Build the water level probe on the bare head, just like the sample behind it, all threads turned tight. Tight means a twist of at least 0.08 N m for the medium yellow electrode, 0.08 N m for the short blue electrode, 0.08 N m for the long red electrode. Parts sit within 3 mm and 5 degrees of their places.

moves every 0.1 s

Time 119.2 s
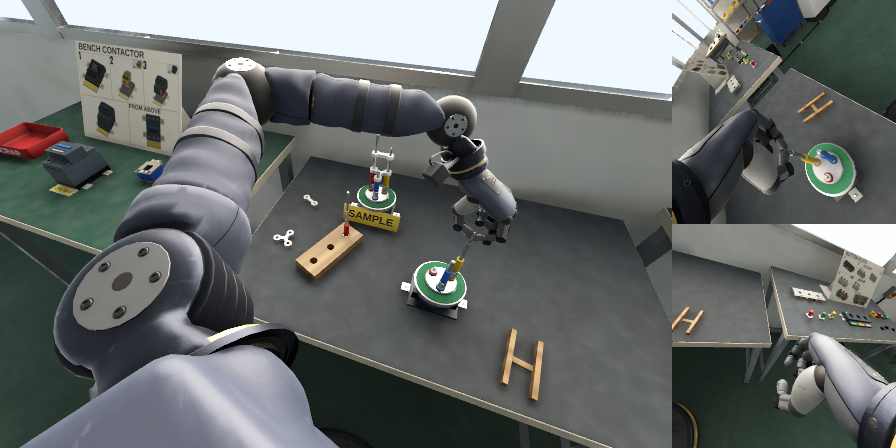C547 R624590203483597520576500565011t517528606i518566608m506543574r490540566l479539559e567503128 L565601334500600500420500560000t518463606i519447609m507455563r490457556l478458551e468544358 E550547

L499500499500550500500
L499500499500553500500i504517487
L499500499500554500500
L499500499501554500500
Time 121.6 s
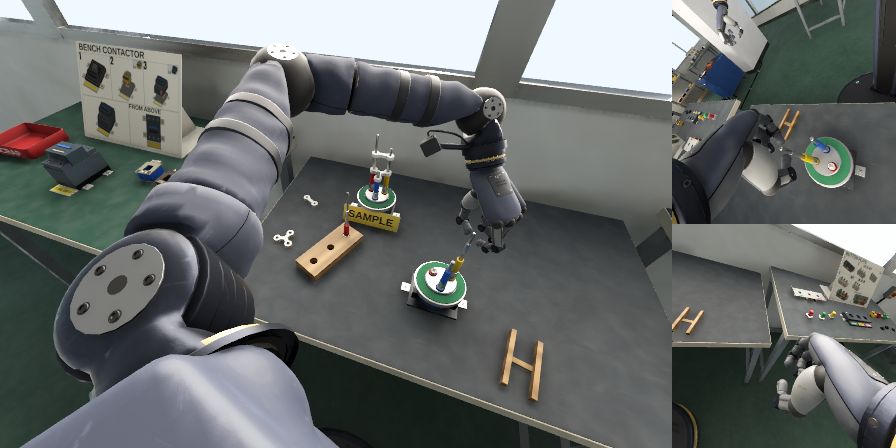C547 R624590203483597520576500565011t517528606i518566608m506543574r490540566l479539559e567504128 L565601334499600501453499588008t518469607i518437608m507455569r490460561l478460555e482539356 E550547

L499499501500450499500t499499500i500501500m500501505r500500503
L499499501500453499500r500500502l500500502e469477497
L500499500499459498500m500500502r500500502l501500502
L500499499500467499500r500500502
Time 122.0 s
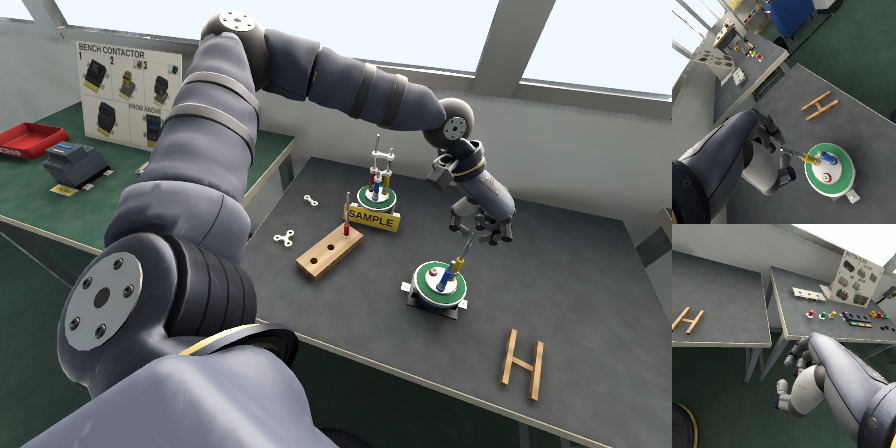C547 R624590203483597520576500565011t517528606i518566608m506543574r490540566l479539559e567503128 L565601335500600500409500541007t517468607i518437608m507456574r490460564l479461557e469530355 E550547

L499500500500471500500r500500502l501500502e499467489
L499500500500472500500l500500502
L499499500500473500500e508468486
L499499499500475500500e505485493
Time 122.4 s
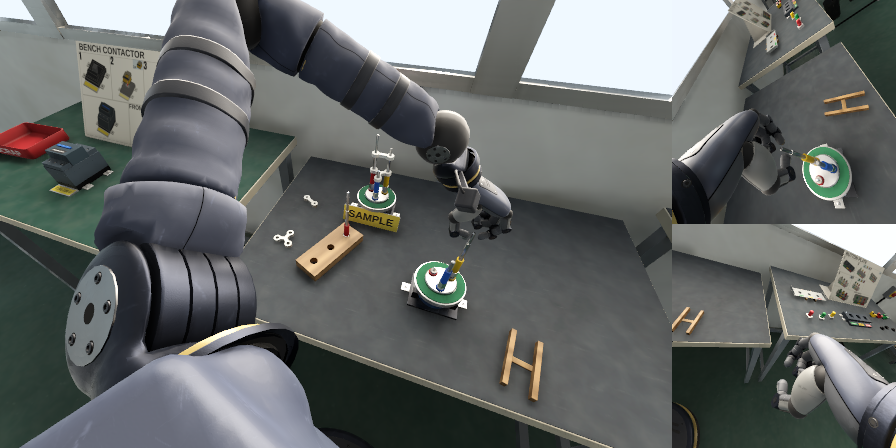C547 R624590203483597520576500565011t517528606i518566608m506543574r490540566l479539559e567503128 L564601335499600500400499500006t517468607i518437608m507456574r490460566l479461559e470516350 E550547

L499500499500476500500e501501501
L500500501500475500500e500512506
L500501502500467500500e504523510
L499500501500457500500e515523509
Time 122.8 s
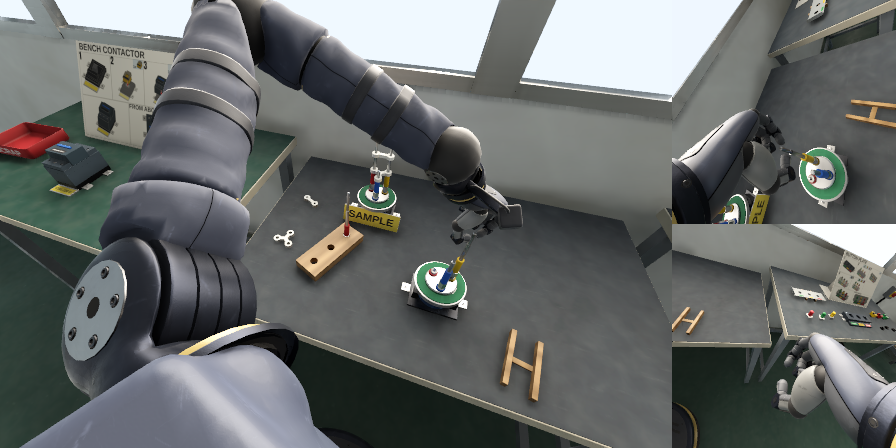C547 R624590203483597519576500565011t517528606i518566608m506543574r490540566l479539559e567503128 L564601335499600499410499456006t517468607i518437608m507456574r490460566l479461559e472521352 E550547

L499499500500451499500
L500499499501448500500
L500500498501447501500e551492487
L499501498500447501500
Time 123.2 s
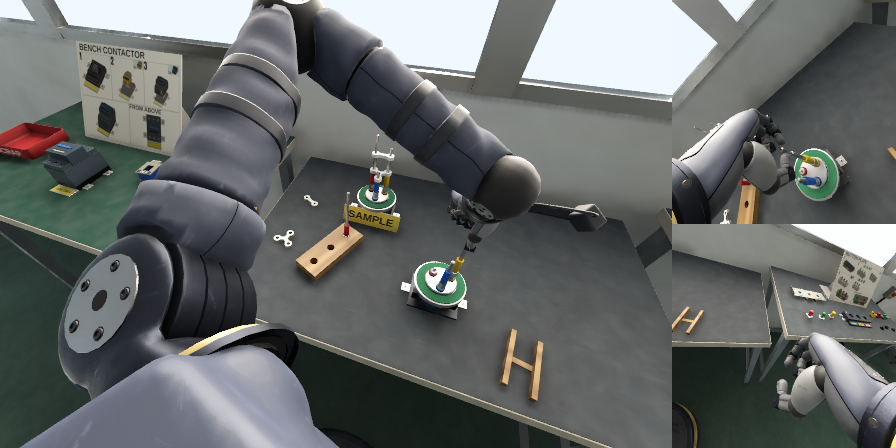C547 R624590203483597520576500565011t517528606i518566608m506543574r490540566l479539559e567503128 L563601335501600500468500405006t517468607i518437608m507456574r490460566l479461559e488522350 E550547

L499501498500448501500e547498483
L499501498500448501500e543499482
L499500498500447501500e538501482
L499500497499447501500
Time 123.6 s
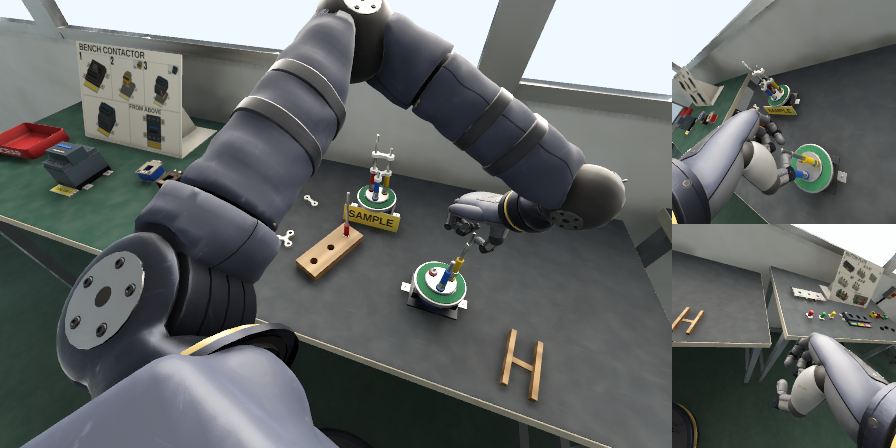C547 R624590203484597520576500565011t517528606i518566608m506543574r490540566l479539559e567503128 L563601334501600501546500411006t517468607i518437608m507456574r490460566l479461559e506522343 E550547

L500500497499450501500e525508488
L500501498499454501500e521500486
L500500499500461500500e518489482
L501499499500479500500
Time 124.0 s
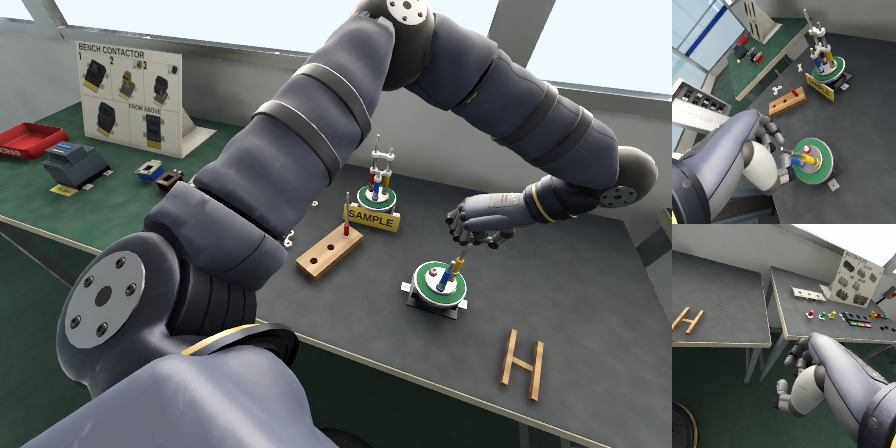C547 R624590203483597519576500565011t517528606i518566608m506543574r490540566l479539559e567503128 L563601334500600501590500456006t517468607i518437608m507456574r490460566l479461559e515521336 E550547

L500499499500494500500
Le501498499
hold
hold
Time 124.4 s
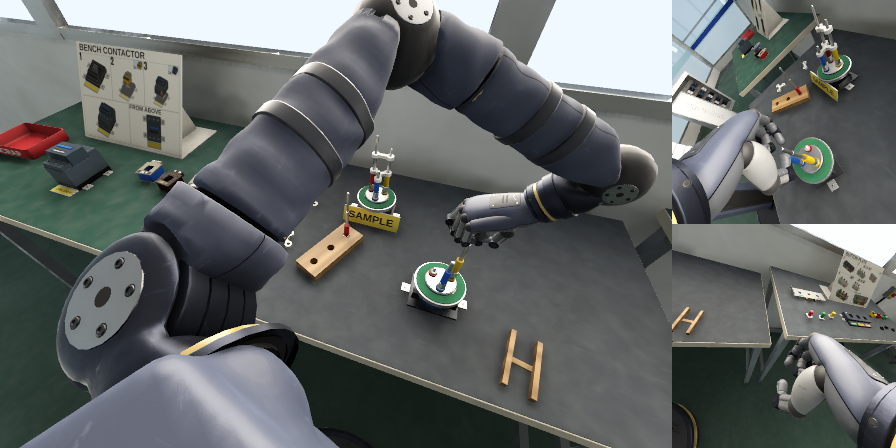C547 R624591203484597520576500565011t517528606i518566608m506543574r490540566l479539559e567503128 L563601333500600500591500458006t517468607i518437608m507456574r490460566l479461559e516521335 E550547

Lt500495500i500505500
hold
Li500505500
Li500505500
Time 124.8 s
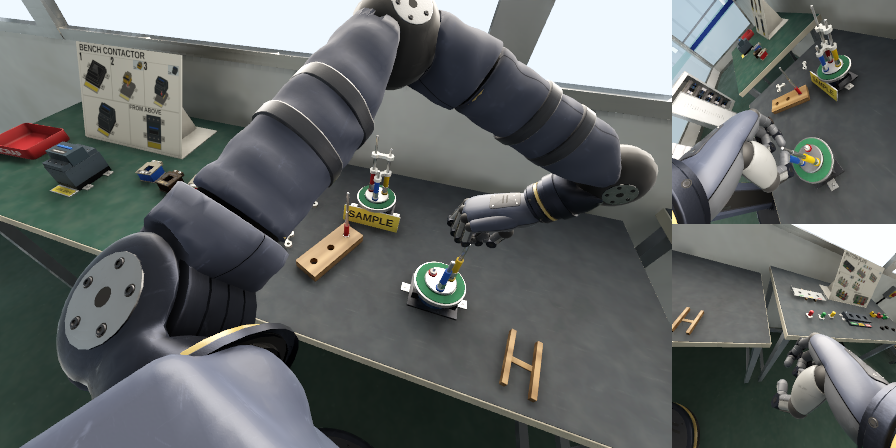C547 R624591203483597520576500565011t517528606i518566608m506543574r490540566l479539559e567503128 L563601333500600500590500457000t517464607i518442608m507456574r490460566l479461559e516521335 E550547

Lt500501500i500505500
Lt501504499i501505499
Lt501499498i501504498
Lt501492495i502507495m500500497r500500497l500499498
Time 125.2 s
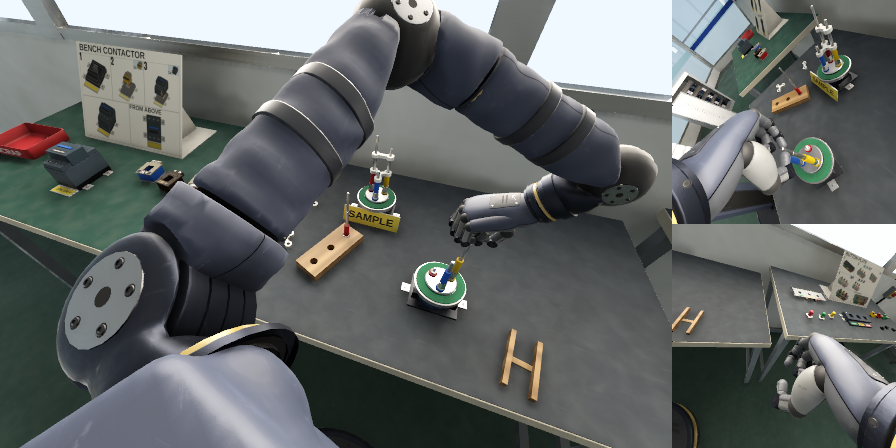C547 R624591203483597520576500565011t517528606i518566608m506543574r490540566l479539559e567503128 L563601333500600500590500457000t518465606i519447608m507456574r490460566l479461559e516521335 E550547

Lt501487493i502510492l501500497
Li502511492m500500497r500500497l501499497
L501499501500507500500t502488493i502512491m500500497r500500497l501499498
L500499502500527500500i502513491m500500497r500500497l501500498
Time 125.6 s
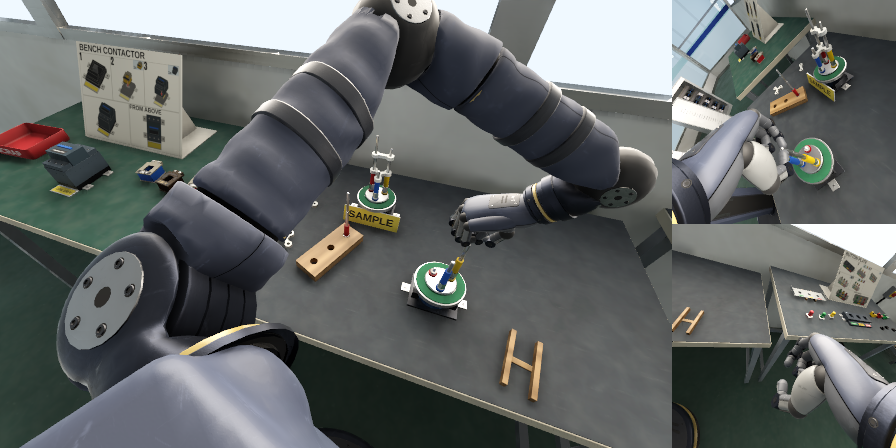C547 R624591203483597520576500565011t517528606i518566608m506543574r490540566l479539559e567503128 L563601334500600500586500449000t518463605i519447607m507456570r490460562l479460556e516521335 E550547

L500499502500546500500t502487492i503514490m500500497r500500497l500500498e485485503
L500499502500553500500m500500497r500500497l500500498
L501499502500554500500t502485492i504515490m500500497l500500498
L501500502499554500500m500500497r500499497l500499498e464499520
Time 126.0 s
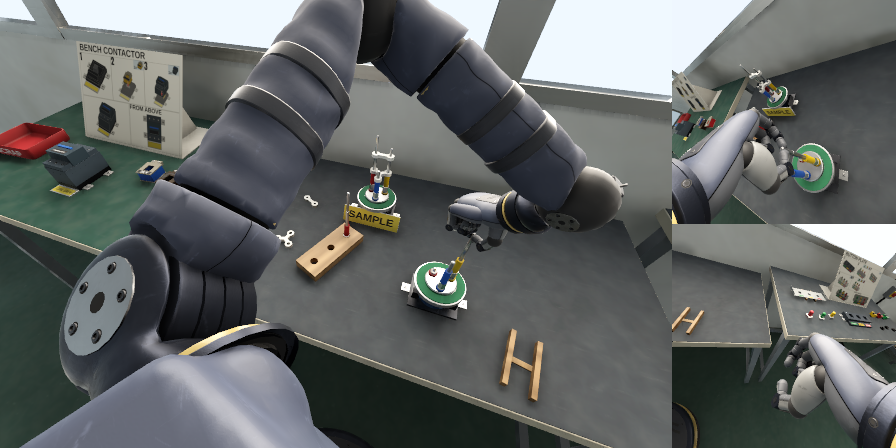C547 R624591203483597520576500565011t517528606i518566608m506543574r490540566l479539559e567504128 L563601334500600500522500403000t518463605i519447608m507456566r490460559l479460553e507515339 E550547

L501500502500554500500
L502500501500554499500m500499497l500499498e454509523
L502500501500553500500e449517525
L502500500500552500500i504516489r500499499l500499499
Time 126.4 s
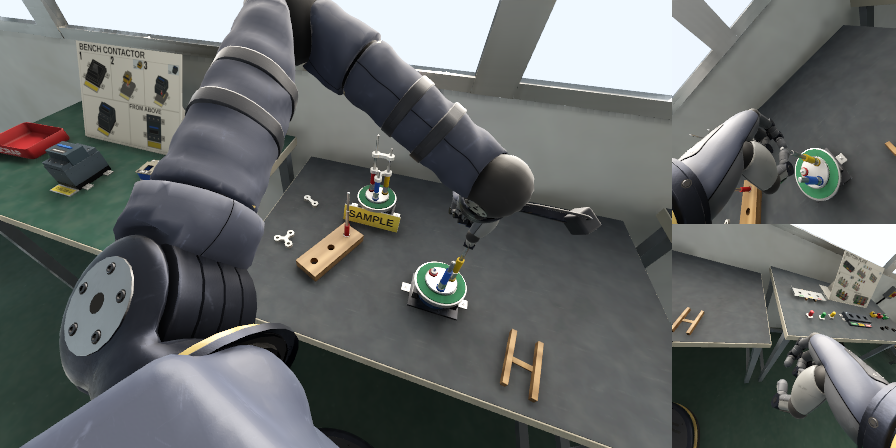C547 R624590203483597520576500565011t517528606i518566608m506543574r490540566l479539559e567504128 L564601335500600500444500417000t518463606i519447608m507455563r490459557l478459551e487519349 E550547

L502500500500550500500e450525518
L502500500500547500500
L501500499500544500500r499499499
L501500499500539500500
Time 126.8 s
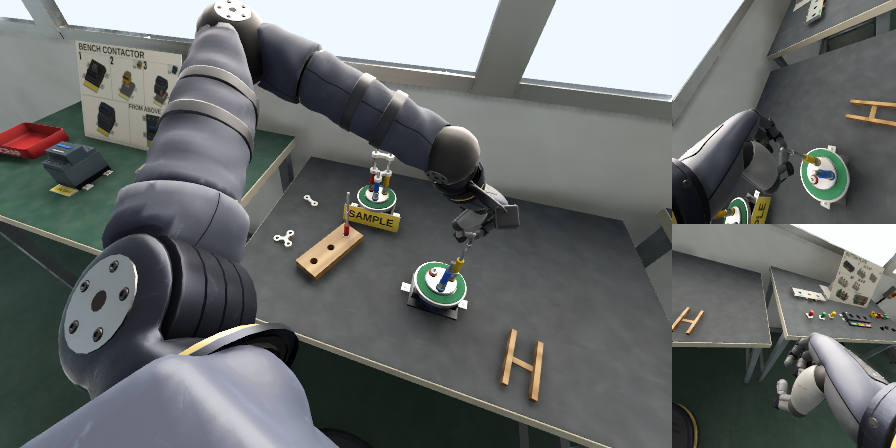C547 R624590203483597520576500565011t517528606i518566608m506543574r490540566l479539559e567504128 L564601335500600501404500473000t518463606i519447608m507455563r490458556l478458551e469527354 E550547

L501500499499534500500
L501500499499532500500
L501500499500531500500e496519505
L500500499501532500500e499531507
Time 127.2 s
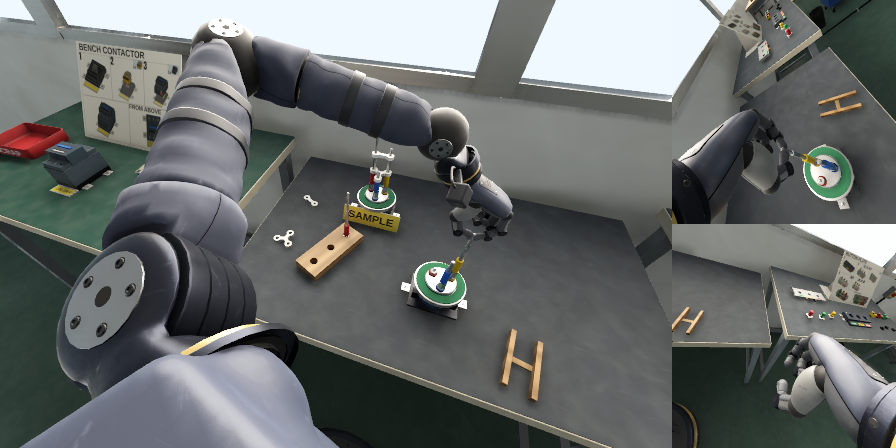C547 R624590203483597520576500565011t517528606i518566608m506543574r490540566l479539559e567503128 L565601335500600500402500521000t518463606i519447608m507455563r490457556l478458551e465532356 E550547

L500500498500535500500e504537507
L500500498500536500500
L500500499500541500500
L500500498501546500500
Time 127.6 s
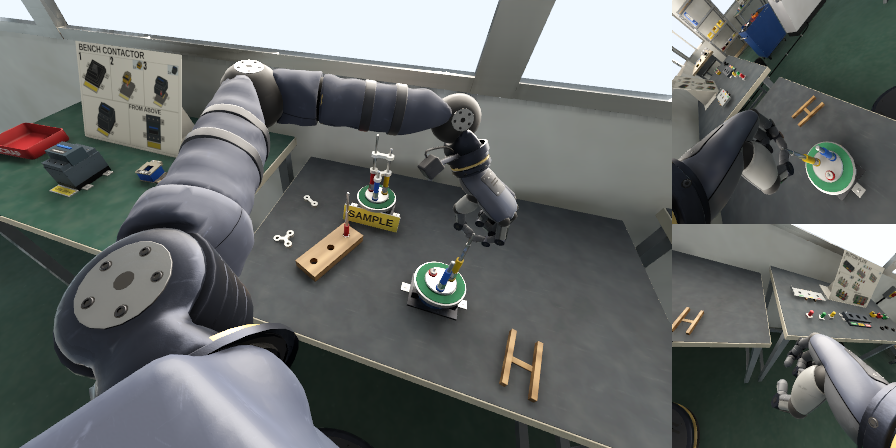C547 R624590203483597520576500565011t517528606i518566608m506543574r490540566l479539559e567503128 L565601334500600500431500572000t518463606i519447608m507455563r490457556l478458551e470545358 E550547

L499500498500550500500
L499500498500553500500
L499501498501554500500e549502490
Re500501500 L498500499501554500500
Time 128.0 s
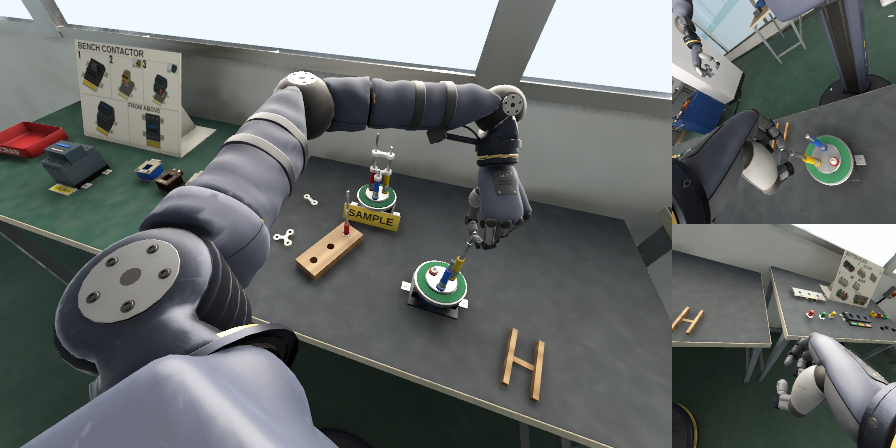C547 R624589203483597519576500565011t517528606i518566608m506543574r490540566l479539559e567503128 L565599333501600500504500600000t518463606i519447608m507455563r490457556l478458551e489547355 E550547

L498500499501554501500
L498501499501554501500
L497501500501554500500e537488482
L498501500501554500500e530473481
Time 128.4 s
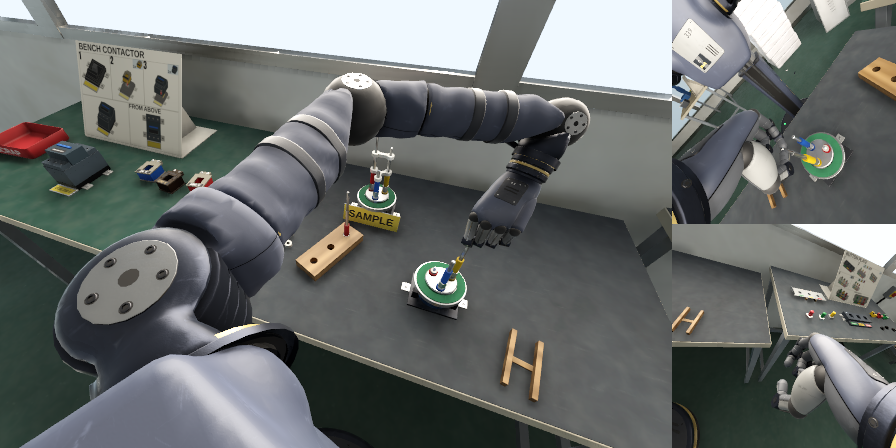C547 R624590203483597519576500565011t517528606i518566608m506543574r490540566l479539559e567503128 L564600333501600499577500564000t518463606i519447608m507455563r490457556l478458551e507546348 E550547

L498500501502538500500
L499500501501515500500e507491495
hold
hold
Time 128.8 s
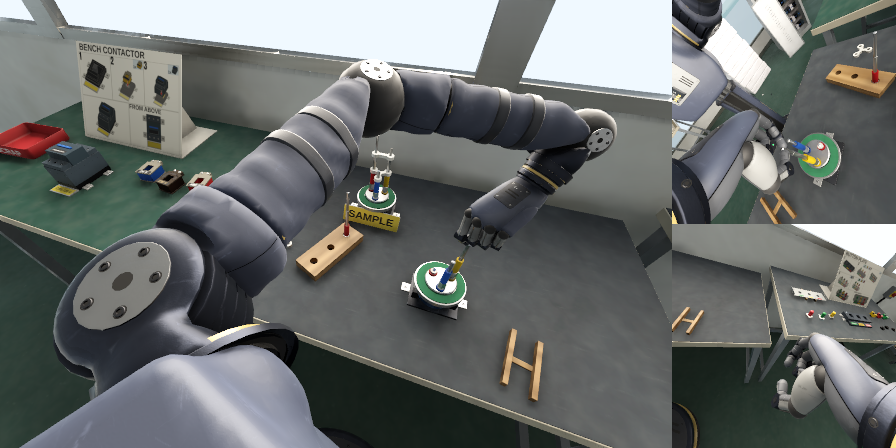C547 R624590203483597520576500565011t517528606i518566608m506543574r490540566l479539559e567503128 L564601333500600499590500544000t518463606i519447608m507455563r490457556l478458551e512541345 E550547

L500500501501492500500t501486492i503514489
L500500501501482500500t500494497i501507496
L501500501500467499500t500501500i500500501e486501509
L501500501500454499500t501502500i500498500
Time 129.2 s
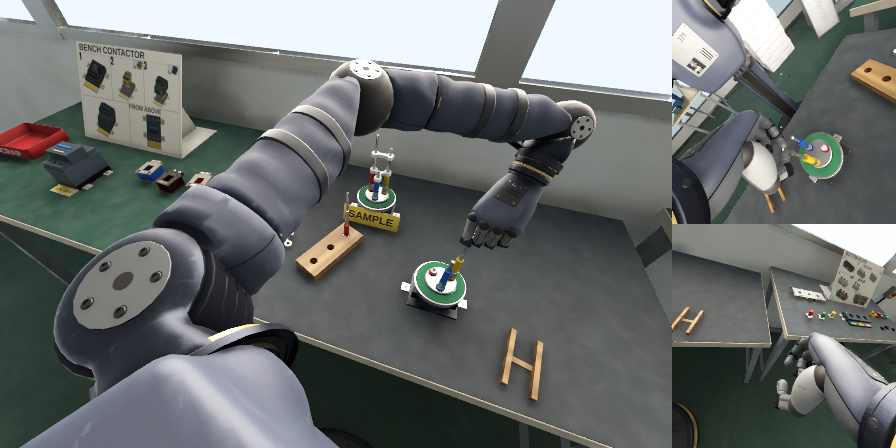C547 R624590203483597520576500565011t517528606i518566608m506543574r490540566l479539559e567503128 L564601333500600500567500574000t517464606i519446609m507455563r490457556l478458551e509541347 E550547

L500500502500449500500t501503500i500497500
L500501502499448500500t501504500i500496499e461501517
L501500502500447499500t500506500i499491499m500501504r500502502l500501501
L501499501500447499500t500503500i499493499m500502507r500502506l501502505e452493513
